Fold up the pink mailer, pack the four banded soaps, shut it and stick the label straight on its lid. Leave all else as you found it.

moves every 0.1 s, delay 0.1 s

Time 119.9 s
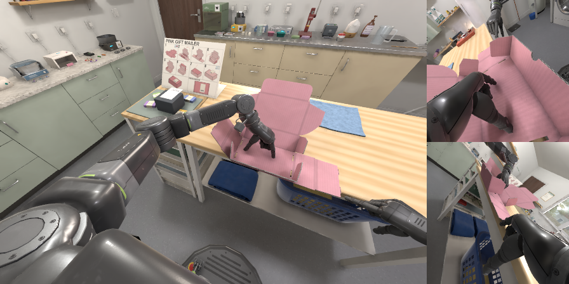C547 R617631287490590541444460572071t515488623i516606624m506543574r490540566l479539560e630558184 L545622345498600492407501536071t515512623i515397624m506457574r490460566l478461559e455578330 E524544

R496509504502501502500e497517497
R488506506501501501500e497517497 Lt500490503
R482501509e498513500
R481493510499499502500e500506503
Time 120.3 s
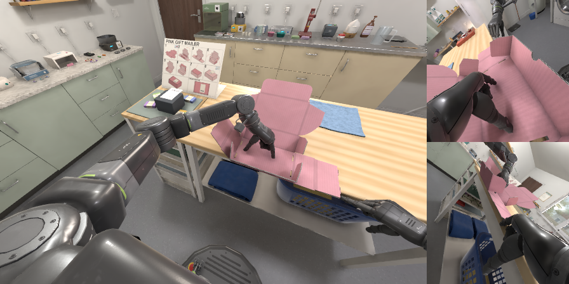C547 R614634288488589543445458572071t515488623i516606624m506543574r490540566l479539560e630563185 L545622346498600492407501536071t515513623i515397625m506457574r490460566l478461559e455578330 E524544

R487484508498499502500t500502501i500497501e501498503
R490477507e501493500
R490472507499498501500t500504501i500501500e501491499
R488466509500496501500e501492500
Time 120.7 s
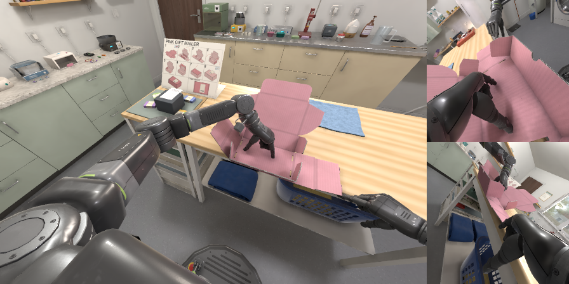C547 R610628291487590542446458573064t515490624i514596626m506543574r490540566l479539560e630564186 L545622346498600492407501536071t515513623i515398625m506457574r490460566l478461559e454579330 E524544

R485463511500494501500t500505501i501502499e501496502
R482463514500492501500t500506502i501497501m500500499r500500499l500500499e502499507
R481463516501490501500t500515503i501487502m500500497r500500497l500500497
R477465519503487503500t500525502i501479501
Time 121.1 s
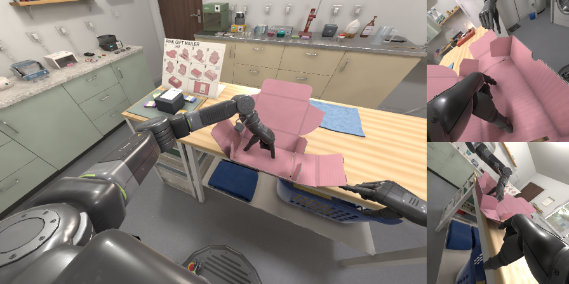C547 R605615295482589541441456568057t515496625i515593627m506543574r490540566l479539560e630562186 L545622346498600492407501536070t515513623i515397625m506457574r490460566l478461559e455579330 E524544

R473468522505485505500t500523502i501480501m500500497r500500497l501500497 Lt500490502
R468474525506484507500t501523499i501480498m500500497r500500497l501501497
R465479526507484508500t500492497i499507497m500500502r500500502l500500502
R462487526507485510500t500487497i499518496m500500502r500501503l500500502
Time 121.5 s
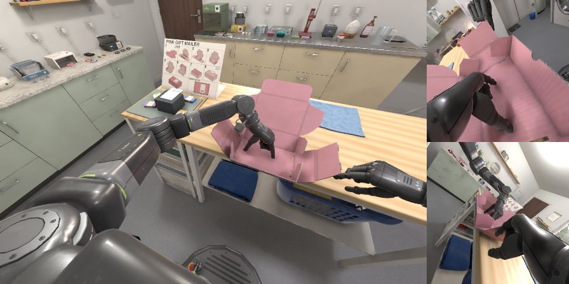C547 R594604303468585542432448552017t516524627i516567627m506543570r490540562l479540556e632566195 L545623346498600492407501536071t515513622i515397625m506457574r490460566l478461559e455579330 E524544

R461492526507487511500t499508498i499497498l500500502
R461499524506489511500t500512499i499492498m500500502r500500502l500500502 Lt500489503
R462504522506492511500t500496499i499506499e487539530
R464510520506493512500t500485499i499518499e481546526
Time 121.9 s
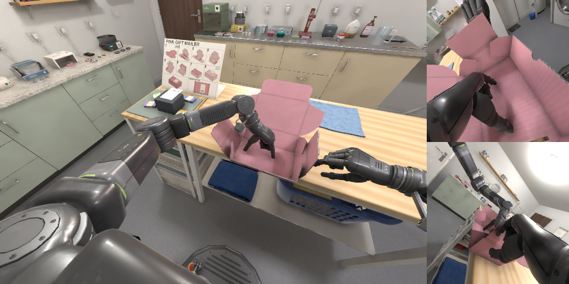C547 R579601312450575542433435536016t515525625i515569624m506543573r490541566l478539559e630576208 L546623345498600492407501536071t515513622i515397625m506457574r490460566l478461559e455579330 E524544

R468512517505495511500i500521499e479545521
R476507513i501514499e484530515
R483503509i501509500e490516509
Lt500488503
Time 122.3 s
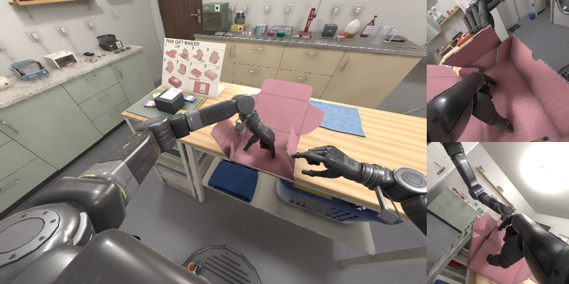C547 R568603317439566543439426528043t515509624i515590624m506543574r490540566l478539560e624591216 L546622345498600492407501536071t515513623i516397625m506457574r490460566l478461559e455578330 E524544

Ri500502501
Ri500499501
R499500501500500500500i500498501 Lt500489503
Ri500496501 Lt500490502
Ri500495501
Ri500494500
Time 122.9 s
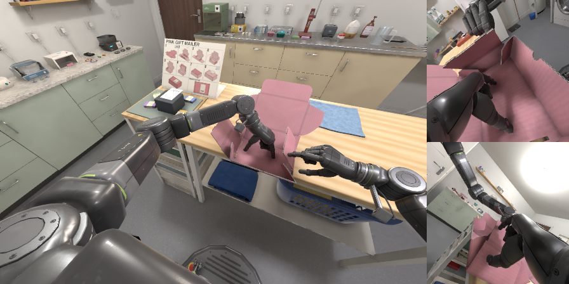C547 R567604318439566543440425528044t515508624i515592625m506543574r490540566l478539560e622593218 L546623346498600492407501536071t515513623i515397625m506457574r490460566l478461559e455579330 E524544

Ri500494500 Lt499491502
R499499500t500496500i501499500
R501482499497500494500t500491500i501507500
R503461498495500488500t500485500i501512501 Lt499492502
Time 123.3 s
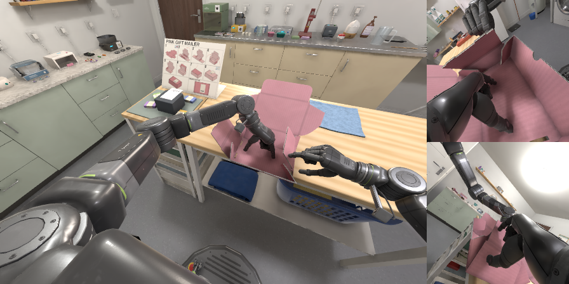C547 R567604318439566543439426528044t515506624i515587625m506543574r490540566l478539560e623593218 L546623346498600492407501536071t515513622i515397625m506457574r490460566l478461559e455579330 E524544

R503448499493500482500t500483499i501518498
R500453500491500481500i501516496
R497462501491500481500i500508497e511455519 Lt499492502
R494469503491500481500i500503499
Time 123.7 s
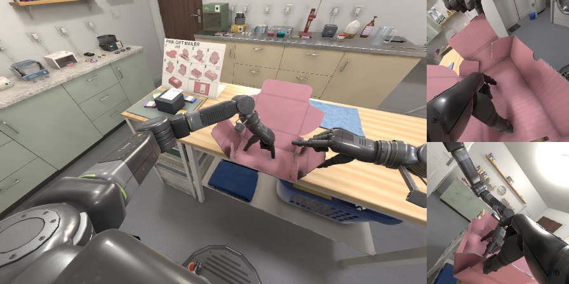C547 R569587317455582536425443534070t515488623i516604624m506543574r490540566l478539560e628579221 L546623345498600492407501536071t515513622i515397625m506457574r490460566l478461559e455579330 E524544

R493474504491500481500 Lt499493501
R493476507490500481500t500506502i499498501
R502482518488499484500t500512502i499492502
R513491531486499488500t500516501i499489501 Lt499494501
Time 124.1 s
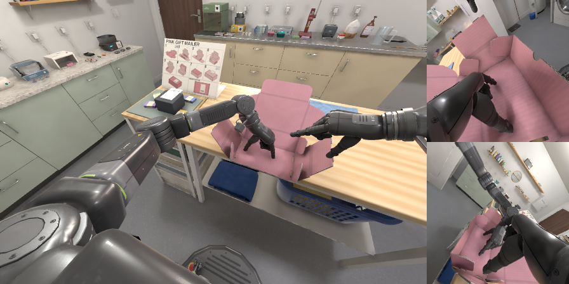C547 R568578318477594525414468540069t515490624i515604624m506543574r490540566l478539560e630565230 L546623346498600492407501536071t515513622i515397625m506457574r490460566l478461559e455579330 E524544

R523500543484498493500i500487501 Lt499495501
R528506548483498497500t500509499i500489499e472485554
R527510545485497499500t500510500i500489500e469485551
R524512539488498499500t500514500i500489500e467489547 Lt499494501
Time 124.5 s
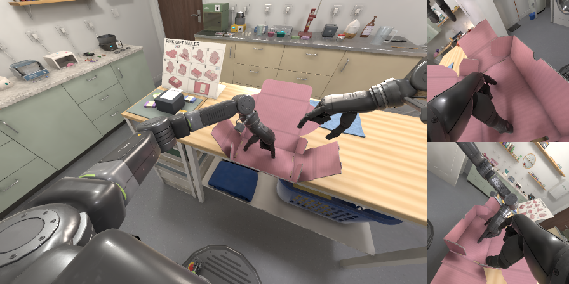C547 R577578333484599504411484542045t515506624i515588625m506543574r490540566l478539560e622558249 L546623345498600492407501536071t515513622i516397625m506457574r490460566l478461559e455578329 E524544

R521513534490498499500t500514500i500487500e463491545
R517524528491499499500t500501500i500496500e464496539
R514538522493499499500t501508499i501491499m500500499r500500499l501500499e466503532 Li499512502
R508536513496499499500t500499500i500497500m500501500r500500501l501500500
